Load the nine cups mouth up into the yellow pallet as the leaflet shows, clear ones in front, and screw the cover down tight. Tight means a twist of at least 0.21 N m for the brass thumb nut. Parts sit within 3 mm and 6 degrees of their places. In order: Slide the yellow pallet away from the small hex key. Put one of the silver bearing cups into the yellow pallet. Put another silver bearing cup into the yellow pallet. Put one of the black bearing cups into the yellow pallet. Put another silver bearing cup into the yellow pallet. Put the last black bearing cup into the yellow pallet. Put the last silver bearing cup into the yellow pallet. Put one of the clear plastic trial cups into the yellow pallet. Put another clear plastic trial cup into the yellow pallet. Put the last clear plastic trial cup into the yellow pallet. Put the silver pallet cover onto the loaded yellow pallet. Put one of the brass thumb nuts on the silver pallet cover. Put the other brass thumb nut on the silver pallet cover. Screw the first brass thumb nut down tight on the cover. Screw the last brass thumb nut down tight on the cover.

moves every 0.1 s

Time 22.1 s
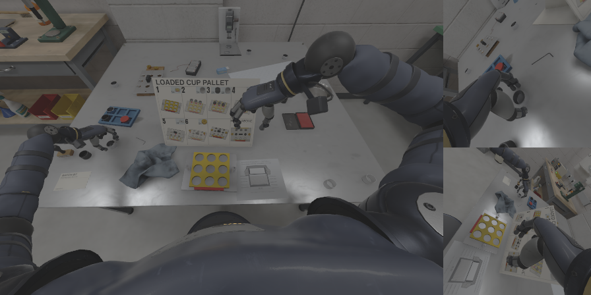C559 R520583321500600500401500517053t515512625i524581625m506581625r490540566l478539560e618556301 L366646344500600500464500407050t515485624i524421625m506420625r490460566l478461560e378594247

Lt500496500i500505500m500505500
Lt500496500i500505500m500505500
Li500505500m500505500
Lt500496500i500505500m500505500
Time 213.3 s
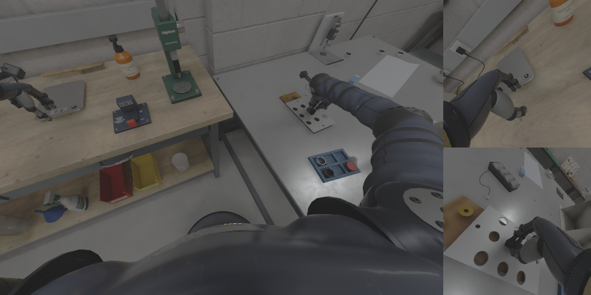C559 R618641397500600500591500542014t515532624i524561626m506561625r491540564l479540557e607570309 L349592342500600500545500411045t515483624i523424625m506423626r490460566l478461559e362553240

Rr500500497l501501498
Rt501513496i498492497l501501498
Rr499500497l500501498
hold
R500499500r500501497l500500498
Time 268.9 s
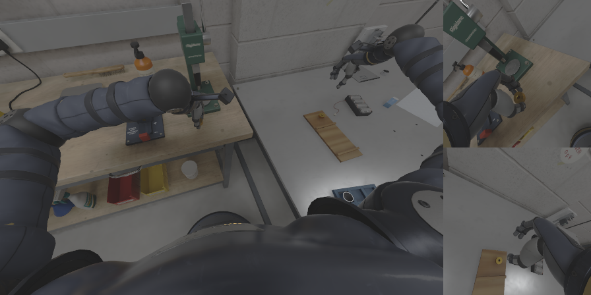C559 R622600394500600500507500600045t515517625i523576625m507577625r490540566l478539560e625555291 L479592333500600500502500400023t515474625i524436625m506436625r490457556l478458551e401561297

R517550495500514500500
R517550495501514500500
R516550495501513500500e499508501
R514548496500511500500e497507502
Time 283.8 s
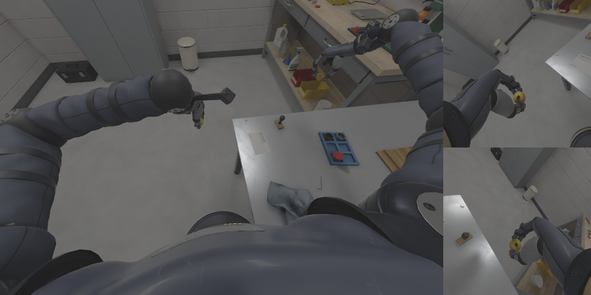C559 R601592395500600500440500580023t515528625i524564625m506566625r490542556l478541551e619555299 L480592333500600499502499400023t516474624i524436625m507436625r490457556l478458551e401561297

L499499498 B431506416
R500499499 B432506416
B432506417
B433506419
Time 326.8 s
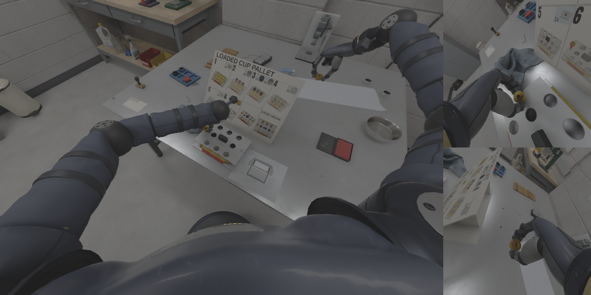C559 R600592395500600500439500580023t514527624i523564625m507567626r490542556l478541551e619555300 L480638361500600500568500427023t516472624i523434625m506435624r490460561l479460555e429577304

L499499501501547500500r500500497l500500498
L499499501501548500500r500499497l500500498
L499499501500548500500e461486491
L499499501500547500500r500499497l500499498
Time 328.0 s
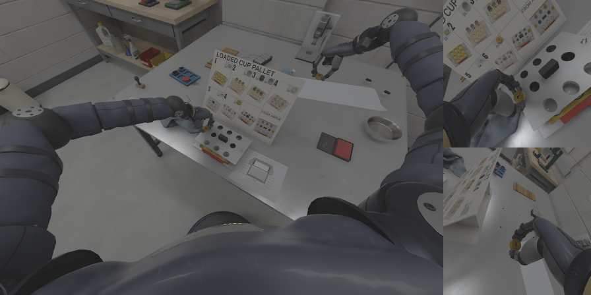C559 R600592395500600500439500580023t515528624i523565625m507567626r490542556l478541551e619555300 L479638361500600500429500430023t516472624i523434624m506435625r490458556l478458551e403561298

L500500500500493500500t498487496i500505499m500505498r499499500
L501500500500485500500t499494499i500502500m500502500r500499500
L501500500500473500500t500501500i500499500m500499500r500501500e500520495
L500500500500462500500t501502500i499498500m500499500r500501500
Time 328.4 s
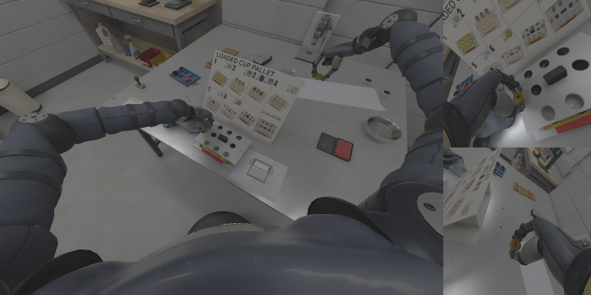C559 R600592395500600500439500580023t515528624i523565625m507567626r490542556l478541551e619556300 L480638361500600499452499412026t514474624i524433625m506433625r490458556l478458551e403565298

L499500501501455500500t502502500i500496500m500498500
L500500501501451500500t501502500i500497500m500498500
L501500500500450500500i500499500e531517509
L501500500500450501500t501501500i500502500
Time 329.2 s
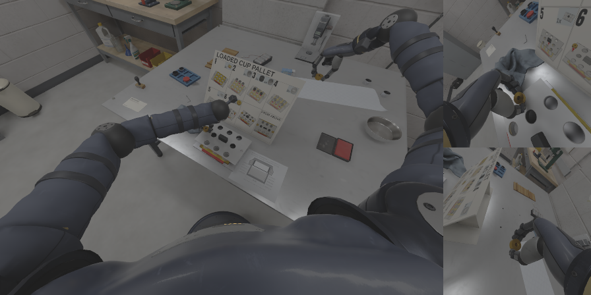C559 R600592395500600500440500580023t515528624i523565625m507567626r490542556l478541551e619555300 L479638361501600501581500441028t515476624i524433626m506434625r490460565l479461559e429579303

L501501498499459501500i500506500m500505500l500500502
L501500499499470501500i500506500m500501500e531494504
L500500499499487500500i500505500
L501499499500505500500t500492499i499504499m500505498r500499499l500500499
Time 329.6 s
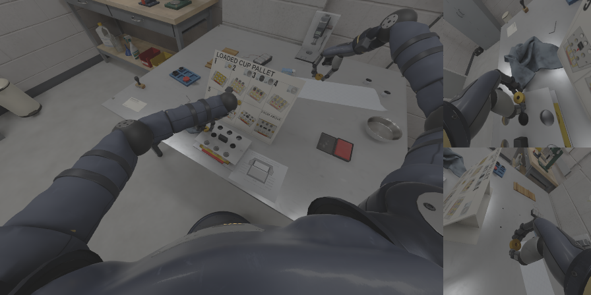C559 R600592395500600500439500580023t515528624i523565625m507567626r490542556l478541551e619555300 L479638361500600500596500472026t515476624i524437626m506434626r490460566l479461560e442578304

L500500499500525500500t501483496i499507497m499510496r500500497l500500497e476495501
L500500499500541500500t502477493i498511496m499513495l501500497
L500500499500547500500t501482495i498510497m500511496r500500497
L500499499500548500500t500485496i498508497m500508497r500500497l501499498
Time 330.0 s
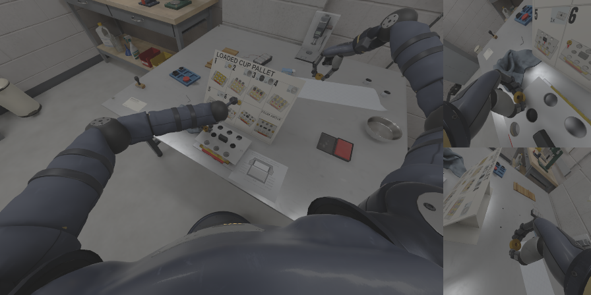C559 R600592395500600500439500580023t515528624i523565625m507567626r490542556l478541551e619555300 L479638361500600500571500429022t517473624i524437626m506436625r490460563l479461557e428575304

L500499499500548500500t499483494i498510496m500509496r500500497l500500498
L500499499500548500500t499480494i499511496m500510496r500500497l500500498
L500499499500548499500t499479493i499512496m500511495r500500497l500500498e463487490
L500499499500549499500l500499498
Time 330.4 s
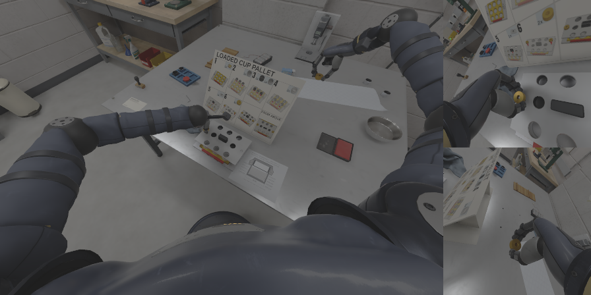C559 R600592395500600500439500580023t515528624i523565625m507567626r490542556l478541551e619555300 L480638361500600500498500400021t518473624i524437625m506436625r490460559l479460554e411571300

L500499499500548499500t498480493r500499498l500499498
L500499499500547499500e483479497
L500499499500541499500t494481494r500499498l500499498
L499499500500533499500
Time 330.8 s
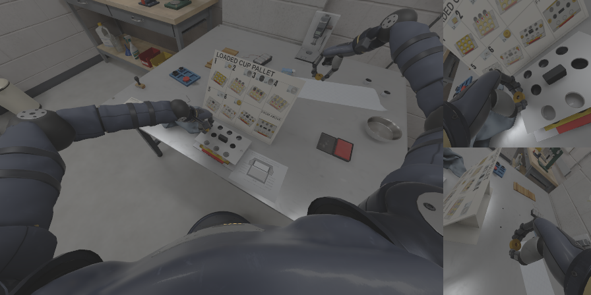C559 R600592395500600500439500580023t515528624i523565625m507567626r490542556l478541551e619555300 L480638361500600500444500417020t522471623i524437625m506436625r490459557l478459552e403563298

L499499500500520499500t490482494r499499499l500499499
hold
L499498500500502500500t487482494r500498499
hold
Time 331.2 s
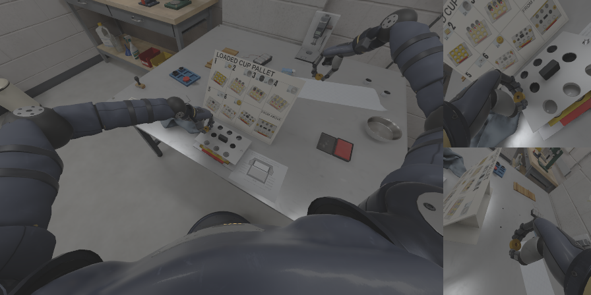C559 R600592395500600500439500580023t515528624i523565625m507567626r490542556l478541551e619555300 L480638361500600500430500428019t523471623i524437625m505437625r490458556l478458551e403561298

Lt485482494
Lt491486496i498509497m500508497
Rt502510498i500494498m499494498 L499499500500498500500t495494499i499503499m500503499
L498499500500495500500t500501500i500499500m500499500
L498499500500490500500t500502500i501498500m500498500
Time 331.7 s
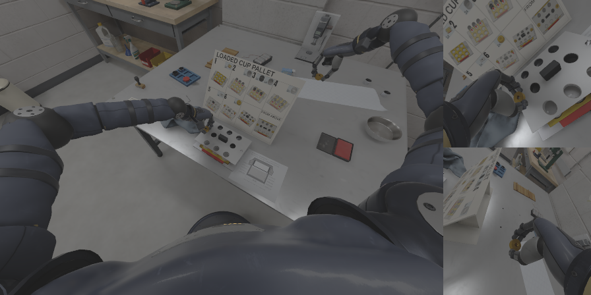C559 R600592395500600500440500580023t516527624i524564625m506566625r490542556l478541551e619555300 L480638361500600500433500426021t524472624i524436625m505436625r490457556l478458551e403561298

L499500500500485500500t499503500i500497500m500497500
L500500500500476500500t499504500i500497500m500496500
L500500500500467500500t491498501i499500500m501503500r500503510l501503509e507512501
L500499500500468500500i499501500m501505500
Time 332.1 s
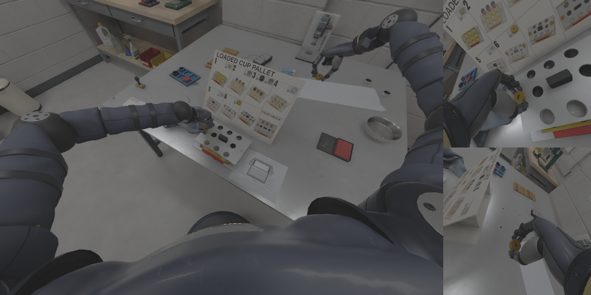C559 R600592395500600500439500580023t516527625i524564625m506566625r490542556l478541551e619555300 L479638361500600500456500410028t523475624i524432625m505432625r490457556l478458551e404565298

L501499500500475500500t494496500i500501500
L501500500500486500500t499494499i500503500m500502499
Lt502482495i499508498m500507497r500499499l500499498
L500500499500501500500t504471490i498513496m499512494r500500497l501500497
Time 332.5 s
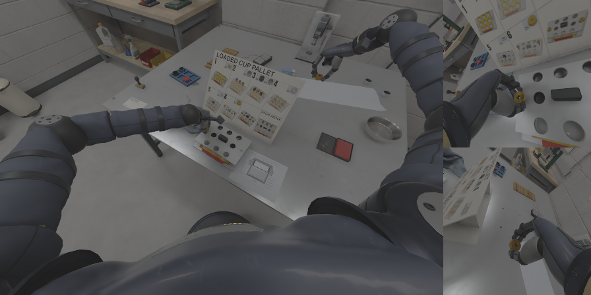C559 R600592395500600500439500580023t516527625i524564625m506566625r490542556l478541551e619555300 L479638361500600500485500401024t515474625i524435625m506435626r490460566l479461560e407568299

L500500500500504500500t505468487i498514495m499514493l501500497
L500499500500507500500t505470489m500514494r500500497l501500497
L500499500500511500500t504476492i498511497m500511496r500500497
L500499500500515500500t503477492r500500497l500500498
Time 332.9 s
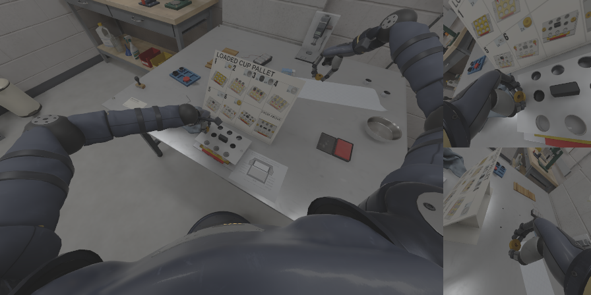C559 R600592395500600500439500580023t516527625i524564625m506566625r490542556l478541551e619555300 L479638361500600500475500403021t518472625i524435625m506437625r491460561l479461555e406567298

Rt500511497m500496498 L501499500500519500500m500510496r500500497l500500498e495490500
L501500500500522500500l500500498
L501500499500524500500t499475491i499514496m500510496r500499498l500499498
L502500498500524500500t497472490i499516495m500511496r499499498l500499498
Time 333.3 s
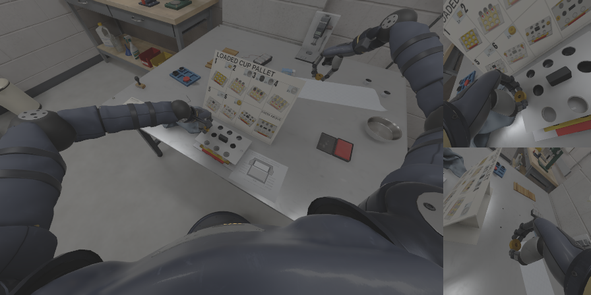C559 R600592395500600500439500580023t515527624i524564625m506566625r490542556l478541551e619555300 L479638362500600500447500415020t524471624i523434626m505438625r491460558l479460553e404563298

L502500498500523499500t495469488i498518494m500512495
L501499499500515499500t493470488r499499499l500499499e501492502
Li498516494m501512494
L501499499500502500500t492471488r500498499l500499499
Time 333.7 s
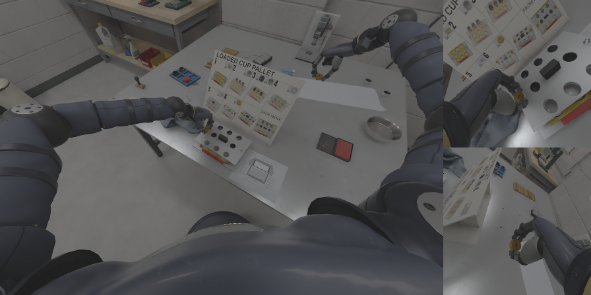C559 R600592395500600500439500580023t515527624i524564625m506566625r490542556l478541551e619555300 L479638361500600500430500428018t525470624i523436625m505438625r490459557l478459552e404560299

hold
L501499499t490471488
Lt495476491i498512496m500510496
Lt496491498i499505499m500504499
Lt500501500i500499500m500499500
Lt500502500i500498500m500498500
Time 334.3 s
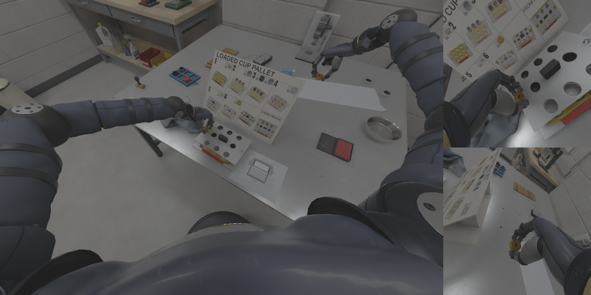C559 R600592395500600500439500580023t515527624i524564625m506566625r490542556l478541551e619555300 L480638361500600500430500429021t526472624i524435626m505437625r490457556l478458551e404560299

Lt500503500i500497500m500497500
Lt499503500i500496500m500496500
Lt495507500i500494500m501491500r500501502l500501501
L499500500t492506500r500502506l500502505
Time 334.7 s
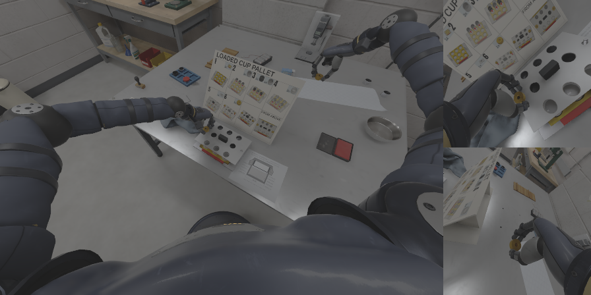C559 R600592395500600500439500580023t515527624i524564625m506566625r490542556l478541551e619555300 L480638361500600500430500429033t523477624i524429625m505430625r490458557l478459552e404560299

Lt492504500i499497500m501495500r500501504l500501504
Lt494501500r500501503l500500504
Lr500500502l501501504
Lt498500500
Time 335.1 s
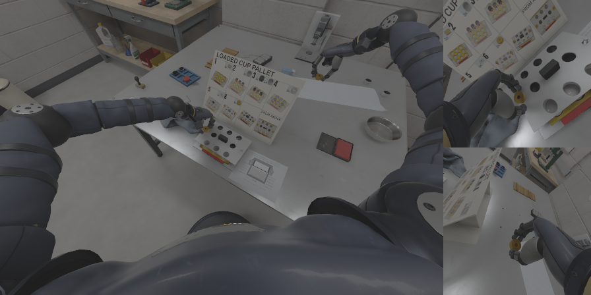C559 R600592395500600500439500580023t515527624i524564625m506566625r490542556l478541551e619555300 L480638361500600500430500429037t516479624i524428625m506427625r490459562l478461557e404560299

Lr500500502l501501503
Lr500500502
Lr500500502
L500500500500499500500r500500502
L500500500500496500500
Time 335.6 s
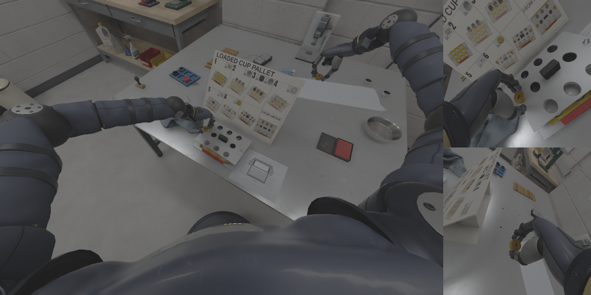C559 R600592395500600500439500580023t515527624i524564625m506566625r490542556l478541551e619555300 L479638361500600500430500429037t515479624i523428625m506427625r490459565l479461560e404560299

L500500499500493500500t500498500i500502500m500502500
L500500499500488500500t500495499i500503499
L500500500500484500500t500498500i500503500
L500499500500484500500t500496500i500504500m500505500
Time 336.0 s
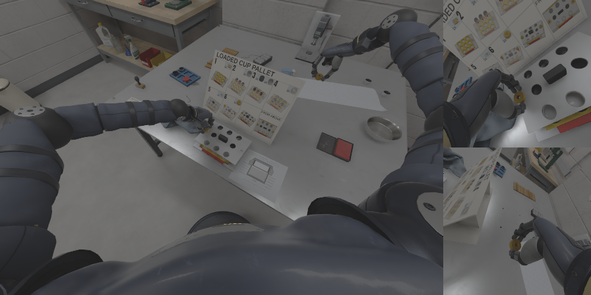C559 R600592395500600500439500580023t515527624i524564625m506566625r490542556l478541551e619555300 L480638361500600500443500418032t515476624i523430625m506429625r490459566l479461560e404561299

L500500500500487500500e501502500
L500499500501492500500t500497500i500505500m500505500
Lt500501500i500505500m500505500
L500500500500501500500i500505500m500505500
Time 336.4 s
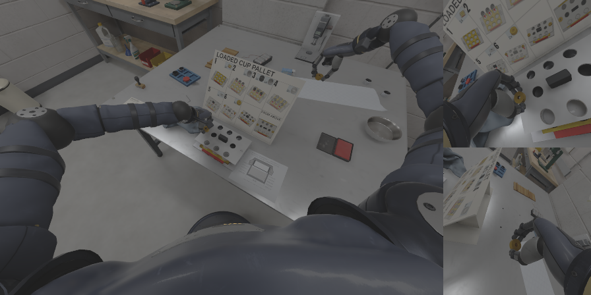C559 R600592395500600500439500580023t515527624i524564625m506566625r490542556l478541551e619555300 L480638361501600501454501411026t515476624i524435626m506435625r490459566l479461560e404562299

L500500500499504500500i500499500m500505500
L500500499500508500500t501489497i499505498m500503498l500500499
L499500499500511500500t502477494i498511497m500509496r500500497l500500498
Rt502511498m500495499 L499500499500512500500t502475493i498512496m500510495l501500497
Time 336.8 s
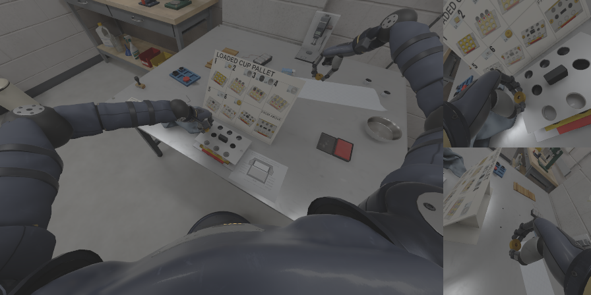C559 R600592395500600500439500580023t515527624i524564625m506566625r490542556l478541551e619555300 L480638361501600500443500418022t516473624i523436625m506437625r490459564l479461558e404560299

L500500499500513500500t501480495r500500497
L500500499500512500500t500481494r500500497l501499497
L500500499500510500500t499478493i499514496m500511495
L501500499500507500500t498475491i499515495m500512495r500500497l500500498
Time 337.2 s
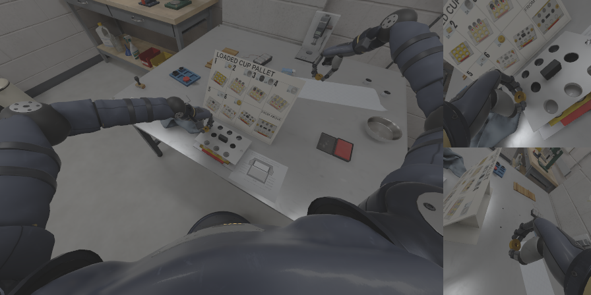C559 R600592395500600500439500580023t515527625i524564625m506566626r490542556l478541551e619555300 L479638361500600500431500428021t519472624i524436625m506438625r490459561l479460555e404559299

Lt498472489i498517494m500513494r500500497l500500498
Lt497472489l500500498
Lr500499498l500499498
Lt496472490r500499498
L501500499500503500500
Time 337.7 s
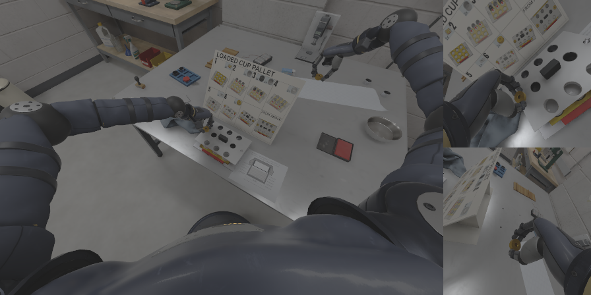C559 R600592395500600500439500580023t515527625i524564625m506566626r490542556l478541551e619555300 L479638362500600500430500429021t519472624i524436625m506438624r490459557l479460552e404559299

L501500499500506500500r499499499l500499499
L501500498500508500500
L501500498500509500500t495472489m499512495r499499499l500499499e500500500
L501500498500507500500
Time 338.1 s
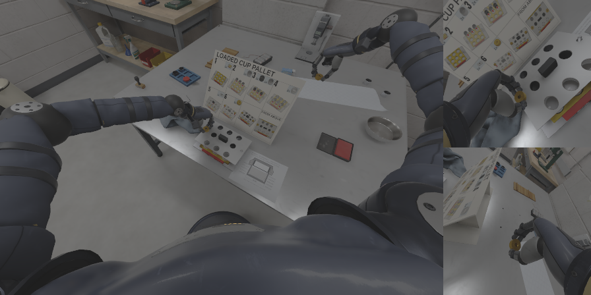C559 R600592395500600500439500580023t515527625i524564625m506566626r490542556l478541551e619555300 L479638361500600500423500436020t520472624i524436625m506438624r490458556l478459551e404558299

Lt493472489m500511495r500499499
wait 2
Lt496484495i499509497m500506497
Lt499498500i500501500m500501500
Lt500501500i500499500m500499500
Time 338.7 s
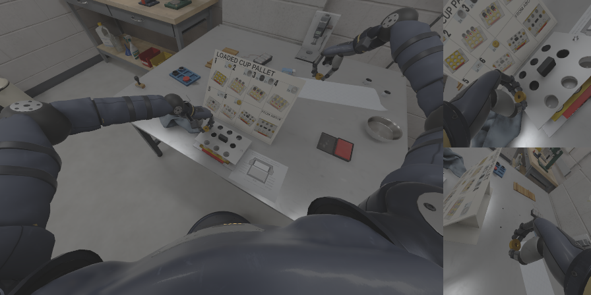C559 R600592395500600500439500580023t515527625i524564625m506566626r490542556l478541551e619555300 L479638361500600500422500438022t521473624i524435626m505438625r490457556l478458551e404558299

Lt499503500i500498500m500497500
Lt499503500i500497500m500496500
L500500499t498506500i500493500m500492500r500501502l500501501
Lt497505500i500494500m501491500r500502504l500501504
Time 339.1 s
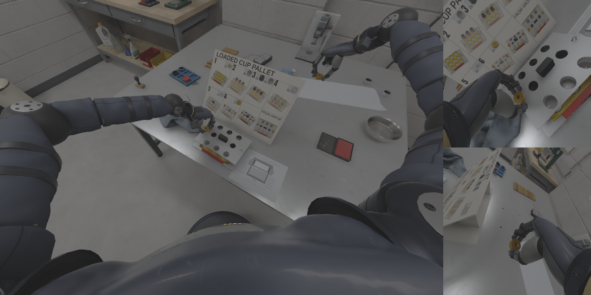C559 R600592395500600500439500580023t515527625i524564625m506566626r490542556l478541551e619555300 L480638361500600500421500438033t520478624i524429626m505431625r490458557l478459551e404558300

Lt496503500m501494500r500503504l500501503
Li500499500r500501505l501501505
Lt498500500m501500500
Lr500501503l500500503
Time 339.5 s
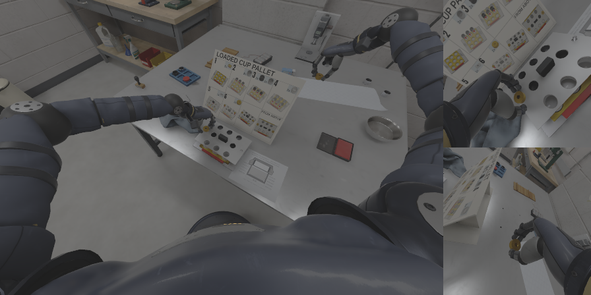C559 R600592395500600500439500580023t515527625i524564625m506566626r490542556l478541551e619555300 L480638361500600500421500438038t516480624i524427626m506427625r490460563l478460557e404559299

Lt499499500r500500502l500500502
Lr500500502
Lr500500502
Lr500500502l501500501
R497497499500499500500 L500497500
R492491497500497500500t500511497i498494498 L500491500
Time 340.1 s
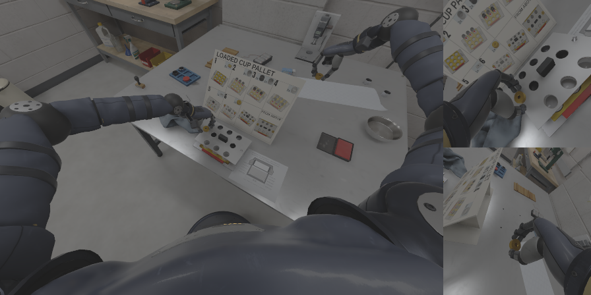C559 R600591395500600500439500579023t515527625i524564625m506566626r490542556l478541551e619555300 L479637361500600500421500438037t515479624i524427626m506427625r490460566l479460559e404558299

R484483494500495500500 L499481498500499500500l500501501
R475475491500492500500 L497470493500497500500
R467470487500488500500 L494464486500495500500e486471494
R460469483500485500500 L492466478500493500500
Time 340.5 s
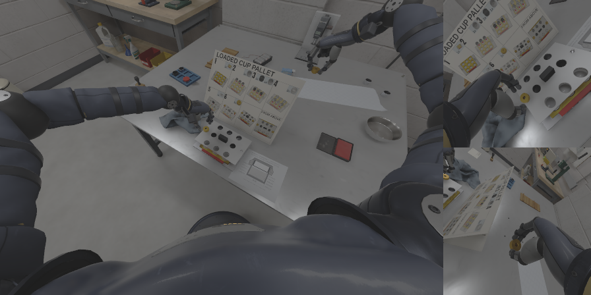C559 R590583391500600500430500571023t515527624i523564625m506566626r490542556l478541551e619553301 L478627358500600500424500435037t515479624i524427626m506427625r490460566l479461560e400551298

R457472479500484500500 L491473477500493500500
R455479476500483500500 L493483481499494500500
R454485474500483500500 L496490489
R455493471499483501500 L499496496500499500500
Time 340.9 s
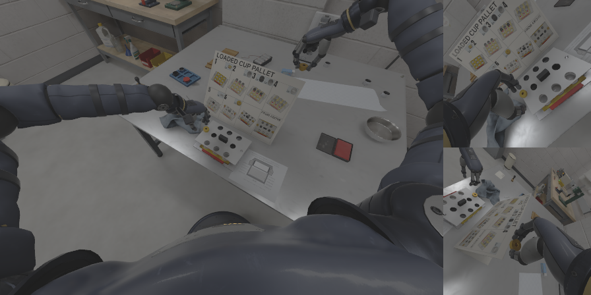C559 R569573380501600501413500549023t515527624i523564625m506566626r490543556l478541551e618552302 L476619350500600500430500429037t515479624i524427626m506427625r490460566l479461560e394545294

R457502468499483501500
R458510467500483500500
R460517466500484500500e502506497
R463523466499485501500e503504496
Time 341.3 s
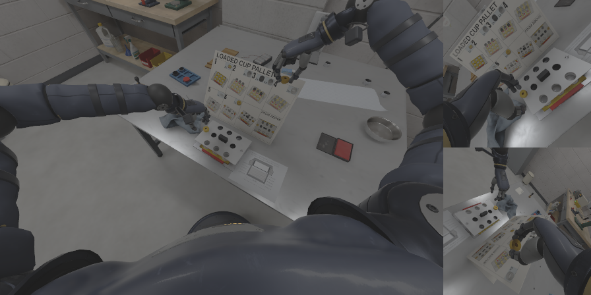C559 R551578365501600501404500527023t515527624i523564625m506566626r490543556l478541551e618554301 L476618351500600500430500429037t515479624i524427626m506427625r490460566l479461560e394544293

R467528466499486501500i500495499e503507495
R469531467499486500500
R469532467500486500500
R469533468500487501500
